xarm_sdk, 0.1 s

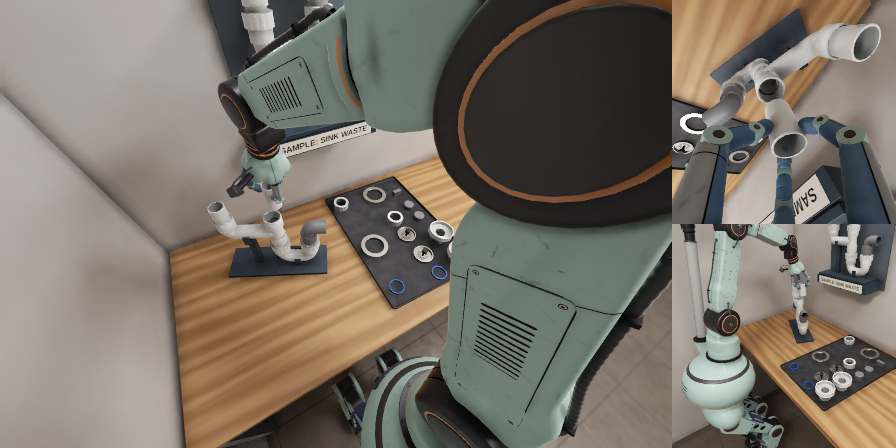R 492 115 320, 33 1 -94, 94 5 33, 33, tips 0 -22 145, 22 14 145, -22 13 146. Base. Camera 42 174 708, 56 -30 -78, -47 -88 0
arm.set_servo_cartesian([491.7, 114.9, 319.9, 160.8, 0.4, 92.9])
arm.set_gripper_position(197)
arm.move_thumb(0.0, -21.8, 144.8)
arm.move_index(22.4, 13.8, 145.1)
arm.move_middle(-21.6, 13.0, 145.6)
base.move(0.0, 0.0, 0.0)

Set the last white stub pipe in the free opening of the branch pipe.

arm.set_servo_cartesian([482.5, 128.3, 312.7, 163.5, 0.5, 92.9])
arm.set_gripper_position(110)
arm.move_thumb(0.0, 8.0, 126.9)
arm.move_index(-16.4, -7.6, 115.1)
arm.move_middle(19.1, -7.6, 113.6)
base.move(0.1, 0.0, 0.0)
